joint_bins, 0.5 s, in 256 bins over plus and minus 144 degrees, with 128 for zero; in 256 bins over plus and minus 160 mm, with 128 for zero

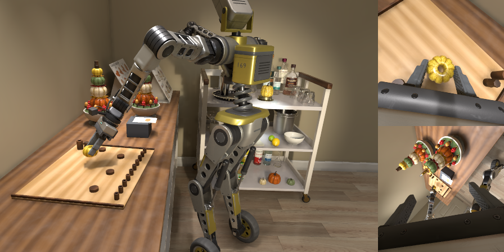R joints 86 25 -56 53 -66 96 -133, 557 -97 395, -12 75 -65, -26 -65 -71, 110. L joints 57 111 -112 102 24 -35 118, 173 683 77, 19 58 -79, 95 -30 0, 52. Torso joints 440. Base. Camera -742 1089 520, 66 -67 -34, -71 -71 4

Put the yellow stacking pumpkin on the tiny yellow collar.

128 128 128 128 128 128 128 255 126 129 141 142 134 117 117 111 128 128 128 128
